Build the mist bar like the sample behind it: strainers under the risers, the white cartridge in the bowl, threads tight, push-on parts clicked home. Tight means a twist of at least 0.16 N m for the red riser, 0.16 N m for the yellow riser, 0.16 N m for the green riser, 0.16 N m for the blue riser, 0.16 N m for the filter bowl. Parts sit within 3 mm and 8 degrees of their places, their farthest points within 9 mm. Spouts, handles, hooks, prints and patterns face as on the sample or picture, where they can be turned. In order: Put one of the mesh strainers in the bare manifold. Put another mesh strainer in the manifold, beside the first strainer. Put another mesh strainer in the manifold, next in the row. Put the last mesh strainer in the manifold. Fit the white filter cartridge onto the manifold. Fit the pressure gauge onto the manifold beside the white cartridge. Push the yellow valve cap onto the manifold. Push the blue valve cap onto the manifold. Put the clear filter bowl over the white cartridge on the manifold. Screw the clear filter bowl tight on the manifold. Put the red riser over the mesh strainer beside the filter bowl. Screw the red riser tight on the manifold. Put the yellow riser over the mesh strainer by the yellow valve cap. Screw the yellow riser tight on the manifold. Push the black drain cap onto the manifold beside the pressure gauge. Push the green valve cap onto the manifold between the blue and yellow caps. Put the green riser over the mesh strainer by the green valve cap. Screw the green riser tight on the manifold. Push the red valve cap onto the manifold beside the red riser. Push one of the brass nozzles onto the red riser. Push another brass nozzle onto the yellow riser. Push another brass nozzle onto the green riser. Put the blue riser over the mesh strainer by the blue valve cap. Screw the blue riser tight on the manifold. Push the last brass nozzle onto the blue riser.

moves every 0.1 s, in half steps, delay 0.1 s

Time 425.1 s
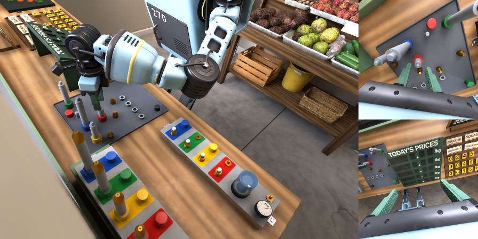C547 R408551461500600499432500573110e391532528 L450622374500600500495500600036e526582369

L500532500
L498532499
L500536500
L500534500
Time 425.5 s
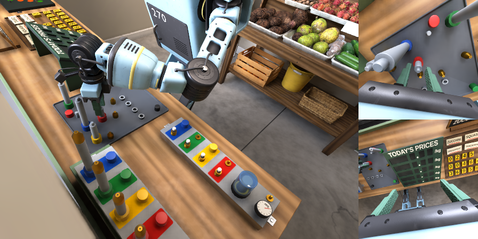C547 R408551461500600499432500573110e390532528 L450630374500600501495499600036e527586369

L500524500
L500514500
hold
L500502500
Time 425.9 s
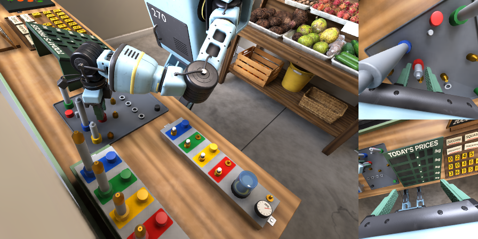C547 R408551461500600499432500573110e391532528 L450634374500600500495500600036e527587370

L500500500500500500474
hold
L500500500
hold
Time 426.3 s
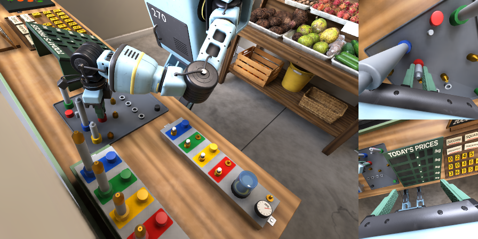C547 R408551461500600499432500573110e391532528 L450634374500600500495500600019e527587370

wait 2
L500488500
L500472500
L504458500500498500500e505476491
L516454504500496500500
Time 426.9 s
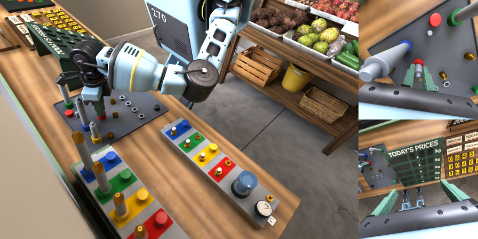C547 R408551461500600499432500573110e391532528 L451630374500600501495499600019e527586369

L544456511500488500500
L574464518500482500500
L594474514500476500500
L602480507501472498500
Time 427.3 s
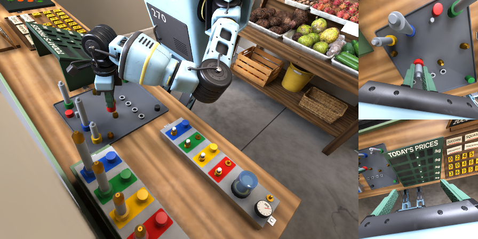C547 R408551461500600499432500573110e390532528 L465621377499600500483500598019e539583365

L604482495503468499500
L606484482501466498500
L603488470501466498500
L597490460500466500500e607472506
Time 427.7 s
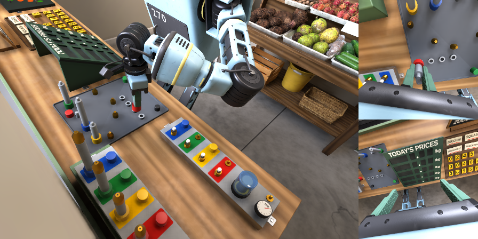C547 R408551461500600499432500573110e390532528 L487617374500600500460500591019e561581364

L592490448500466500500
L587490439501466498500
L582492432501466498500
L578492427500466500500
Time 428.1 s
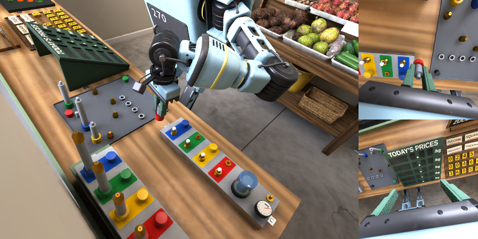C547 R408551461500600499432500573110e390532528 L506615362500600500438500578019e581575367

L574494426500466500500
L572494425500466500500
L573494423498468499500
L574494421498468499500
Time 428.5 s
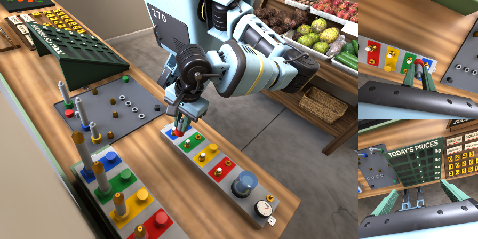C547 R408551461500600499432500573110e390532528 L522614345499600500420499560019e593570372

L575498424500468500500
L576500427500466500500
L579502433498466499500
L578506441498468499500
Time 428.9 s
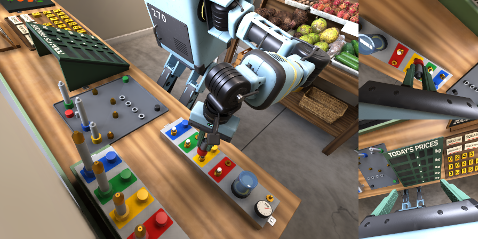C547 R408551461500600499432500573110e390532528 L538614330499600500408499539019e600567376

L560510457498476499500
L540514475500484500500
L517516489
L505514496
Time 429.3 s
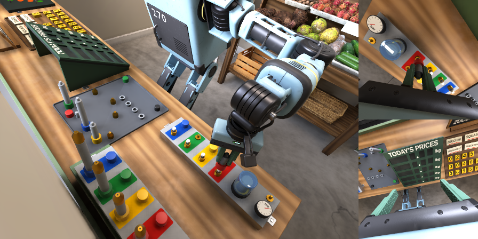C547 R408551461500600499432500573110e390532528 L547616323499600500404499526019e602565377

L500508500
L499504502
L499502502
L500502500
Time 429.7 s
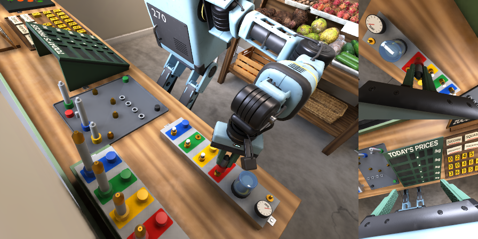C547 R408551461500600499432500573110e390532528 L547618323499600500404499527019e602565378

hold
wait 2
L499502502
L499506502
L499508502
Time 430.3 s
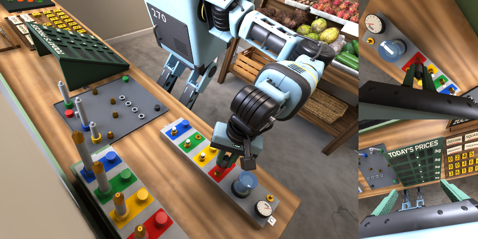C547 R408551461500600499432500573110e390532528 L547619323499600500404499527019e602566378

L500510500
L500512500
L500512500
L500512500
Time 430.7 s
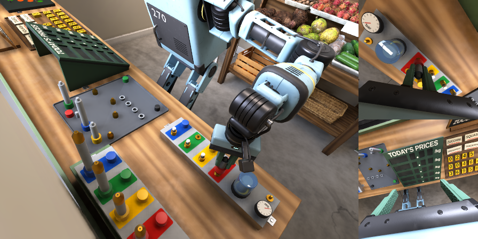C547 R408551461500600499432500573110e391532528 L547621323499600500404499527019e603566378

L500512500
L500514500
L500514500
L500512500
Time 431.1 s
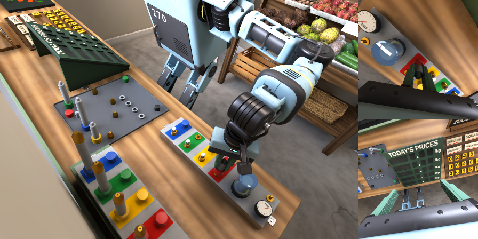C547 R408551461500600499432500573110e390532528 L547624323499600500404499527019e602566378

L500512500
hold
L498504499
hold
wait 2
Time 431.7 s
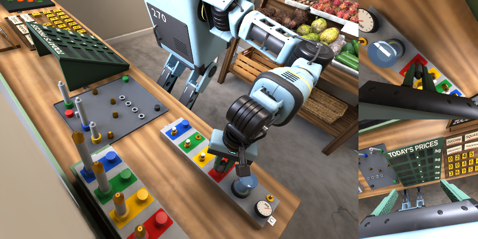C547 R408551461500600499432500573110e391532528 L547625323499600500404499527019e602567377

L500504500500528500500
L500504500500560500500
L500504500500586500500
L498504499500600500500
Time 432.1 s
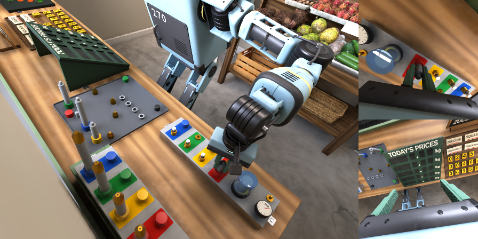C547 R408551461500600499432500573110e390532528 L547625323499600500415499552019e602566377

L498504499500608500500
L497504501500610500500
L497504501500610500500
L497504501500610500500
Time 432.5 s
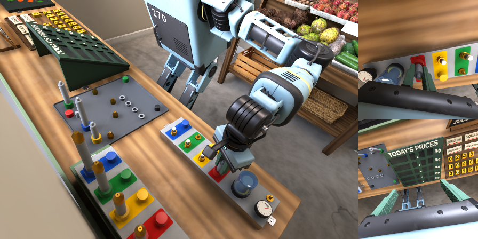C547 R408551461500600499432500573110e390532528 L547625323499600500486500599019e602567377

L497504501502610501500
L497504501502610501500
L499504502500610500500
L499504502502610501500
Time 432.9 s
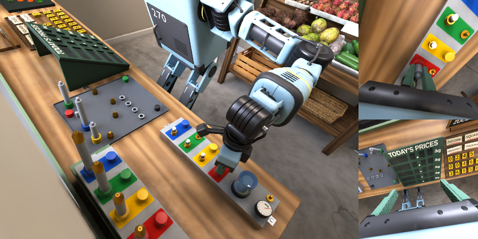C547 R408551461500600499432500573110e390532528 L547625323499600499561501579019e602567378

L499504502502610501500
L498504504500610500500
L498502504500610500500
L498502504502608501500
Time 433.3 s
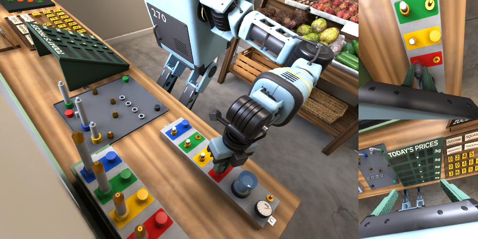C547 R408551461500600499432500573110e390532528 L547625323499600499599501511019e602567378

L499502502503594499500
L499504502501576498510
L501502503500546500508
L499502502
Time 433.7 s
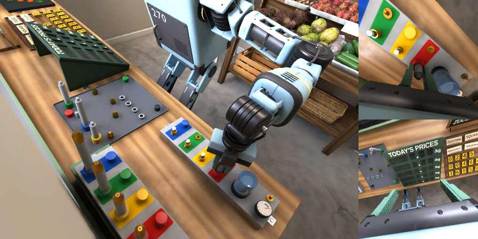C547 R408551461500600499432500573110e391532528 L547626323499600499591501458027e602567378

hold
L500500500501494498500
L500498500500470500500
L500500500500442500500
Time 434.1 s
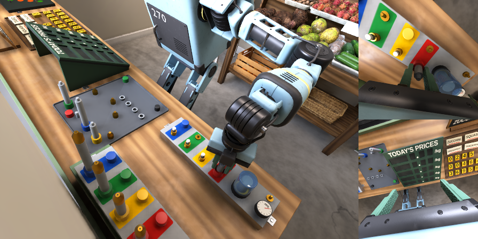C547 R408551461500600499432500573110e390532528 L547626323499600500594501465027e602567378

L500500500500416500500
L500500500500400500500
L500500500500392500500
L500500500500390500500
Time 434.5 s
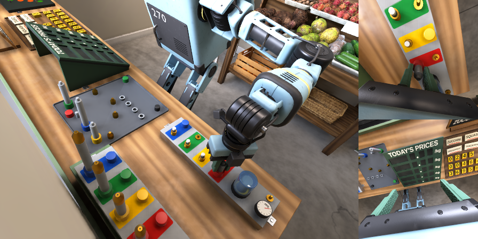C547 R408551461500600499432500573110e391532528 L547626323499600500594501533027e602567378

L500500500500390500500e501494498
L500500500500390500500
L501500498500390500500
L500504500500390500500
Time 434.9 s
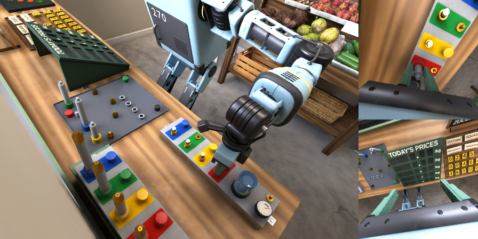C547 R408551461500600499432500573110e391532528 L547626323499600500541500591027e602566377

L500500500500390500500
L500498500500390500500
L500500500500390500500
L500500500500390500500
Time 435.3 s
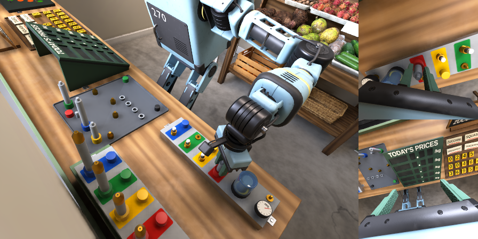C547 R408551461500600499432500573110e391532528 L547626323499600500461500592027e602567378

L500500500500390500500
L500500500500390500500
L500500500500390500500
L500500500500390500500
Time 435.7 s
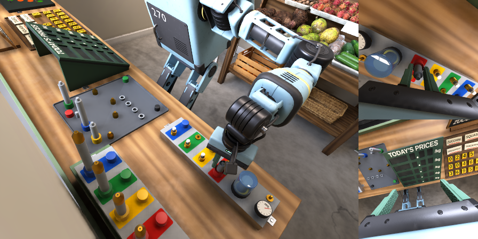C547 R408551461500600499432500573110e391532528 L547626323499600500406499535027e602567377

L500500500500390500500
L500500500500390500500
L500500500500390500500
L500500500500390500500
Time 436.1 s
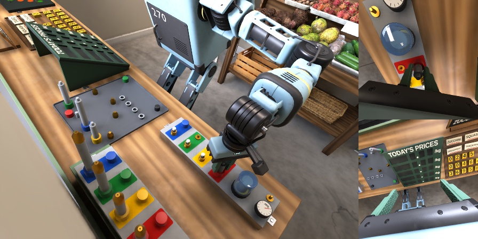C547 R408551461500600499432500573110e391532528 L547626323499600500410499457027e602567377

L500500500500390500500
L500500500500390500500
L500500500500390500500
L500500500500394500500
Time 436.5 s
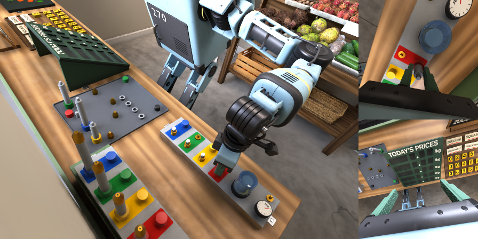C547 R408551461500600499432500573110e391532528 L547626323499600500470500405027e602567377

L500500500500406500500
L500500500500424500500
L500500500500456500500
hold
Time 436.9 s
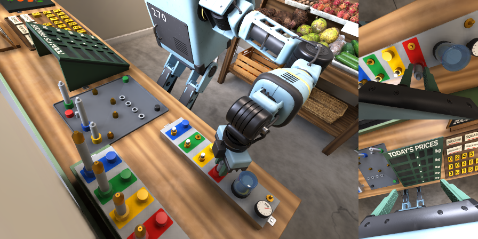C547 R408551461500600499432500573110e391532528 L547626323499600500524501403027e602567378

hold
L500500500498500499484
hold
hold
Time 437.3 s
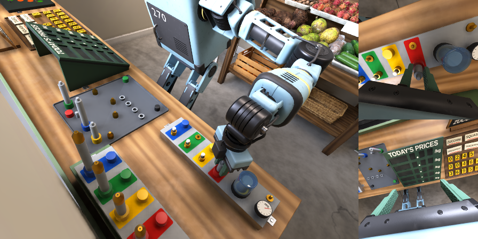C547 R408551461500600499432500573110e391532528 L547626323499600500525500403027e602567378

hold
hold
hold
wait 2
L499500502502530501500
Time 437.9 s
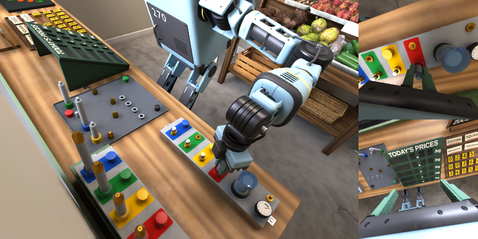C547 R408551461500600499432500573110e391532528 L547626323499600499525500403019e602567378

L499500502502562501500
L499500502500586500500
L499500502500602500500
L499500502502610501500
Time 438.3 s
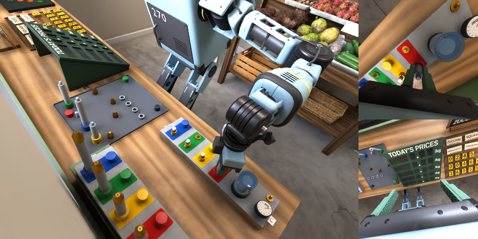C547 R408551461500600499432500573110e391532528 L547626323499600499467499406019e602567378

L499500502502610501500
L499500502500610500500
L499500502501610498500
L499500502501610498500
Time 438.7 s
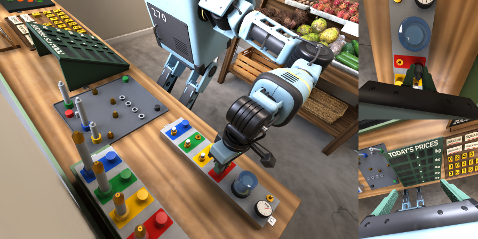C547 R408551461500600499432500573110e391532528 L547626323499600500409499459019e602567378

L499500502500610500500
L499500502501610498500
L499500502501610498500
L499500502500610500500
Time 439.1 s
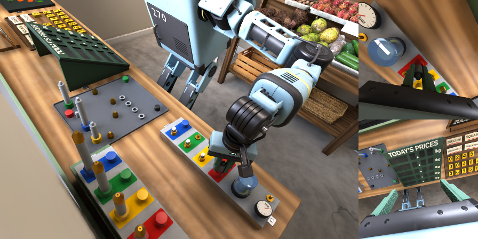C547 R408551461500600499432500573110e391532528 L547626323499600500404499529019e602567378

L499500502500610500500
L499500502501610498500
L499500502500612500500
L499500502500610500500
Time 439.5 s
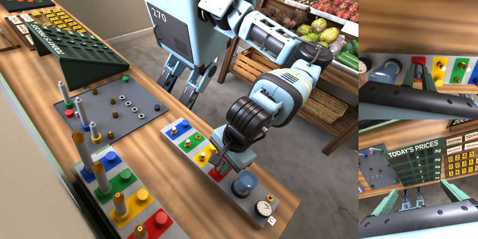C547 R408551461500600499432500573110e391532528 L547626323499600500465500594019e602567378

L499500502500610500500
L499500502500610500500
L499500502500610500500
L499500502500610500500
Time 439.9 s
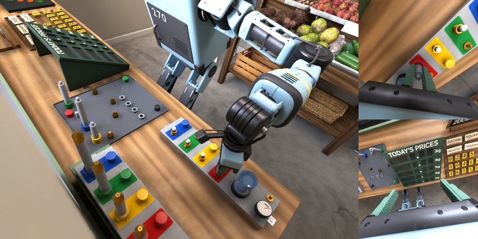C547 R408551461500600499432500573110e391532528 L547626323499600500534500594019e602568378

L499500502500610500500
L499500502500612500500
L499500502500612500500
L499500502500610500500
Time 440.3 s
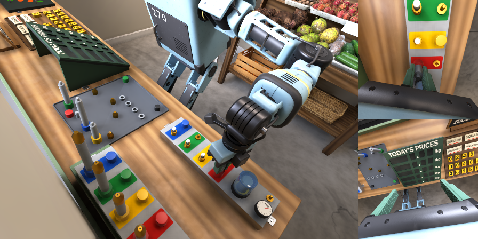C547 R408551461500600499432500573110e391532528 L547626323499600500592501539019e602568378

L499500502500606500500
L499500502500594500500
L499500502500576500510
L499500502500544500508
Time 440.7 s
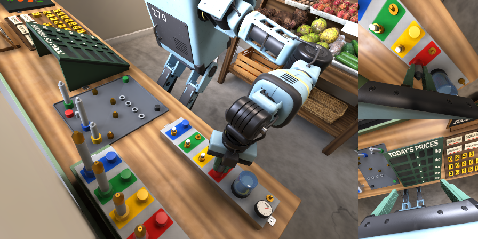C547 R408551461500600499432500573110e391532528 L547626323499600500593501463028e602568378

hold
L501500498500502500500
L501500498500496500500
L500500500500470500500
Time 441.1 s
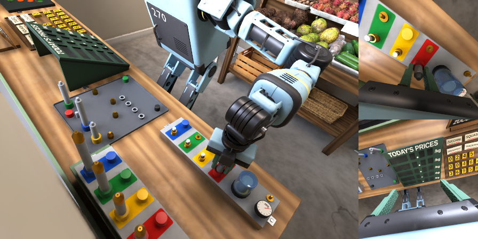C547 R408551461500600499432500573110e391532528 L547626323499600500590501457027e602568378

L500500500500440500500
L500500500500416500500
L500500500500400500500e501492498
L500500500500392500500
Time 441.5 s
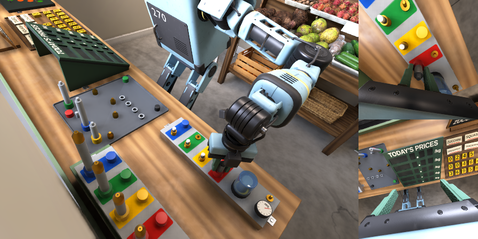C547 R408551461500600499432500573110e391532528 L547626323499600500599501513027e602568377

L500498500500390500500
L502502501500390500500
L500500500500390500500
L500500500500390500500
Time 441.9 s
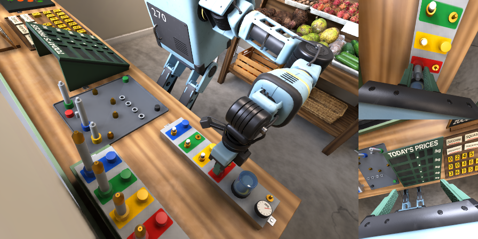C547 R408551461500600499432500573110e390532528 L547626323499600500559501581027e602567378

L500500500500390500500
L500500500500390500500
L500500500500390500500
L500500500500390500500
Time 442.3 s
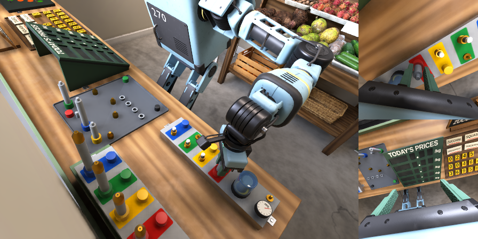C547 R408551461500600499432500573110e391532528 L547626323499600500482500598027e602567378

L500500500500390500500
L500500500500390500500
L500500500500390500500
L498500499500390500500
